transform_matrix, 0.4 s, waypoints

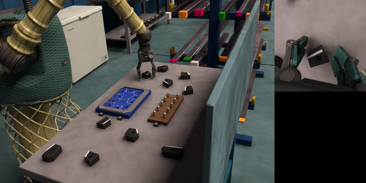R 618 165 29, 0 0 -100, -93 -37 0, 70. Base. Camera 1035 -1237 687, -29 84 -47, 95 29 -8
matrix: 0.373 -0.928 0.001 0.618 -0.928 -0.373 -0.004 0.165 0.004 0.000 -1.000 0.029; gripper: 0.070
base: 0.000 0.000 0.000

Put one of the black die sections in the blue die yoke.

matrix: 0.364 -0.931 0.000 0.617 -0.931 -0.364 -0.004 0.165 0.004 0.001 -1.000 0.029; gripper: 0.043
